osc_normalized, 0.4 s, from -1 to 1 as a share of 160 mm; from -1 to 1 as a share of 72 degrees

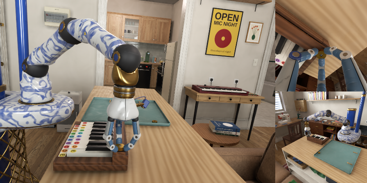R 463 -456 938, -1 0 -100, 12 -99 0, 19, tips 0 -17 146, 16 7 146, -15 10 146. Base. Camera 431 -933 1209, 14 97 -22, 99 -13 8

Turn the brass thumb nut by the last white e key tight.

[0.000, -0.001, 0.006, 0.001, 0.000, -0.060, 0.94, 0.000, 0.000, 0.000, -0.007, 0.008, 0.000, -0.006, -0.006, -0.001, 0.000, 0.000, 0.000]
